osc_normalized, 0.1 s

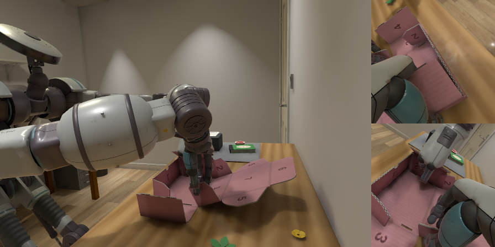R 856 -132 74, -3 1 -100, 5 100 1, 21, tips 22 38 154, 30 79 155, 6 80 155. L 779 64 57, 2 42 -91, 3 91 42, 13, tips 22 -33 151, 30 -56 153, 6 -77 157. Base. Camera 1033 -727 351, -32 93 -16, 95 32 -6

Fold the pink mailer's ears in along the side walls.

[0.000, 0.000, 0.000, 0.000, 0.000, 0.000, 0.73, 0.000, -0.040, 0.012, 0.000, 0.022, 0.006, 0.000, 0.000, 0.000, 0.000, 0.000, 0.000, 0.000, 0.000, 0.000, 1.00, 0.000, 0.000, 0.000, 0.000, 0.000, 0.000, 0.000, 0.000, 0.000, 0.000, 0.000, 0.000]
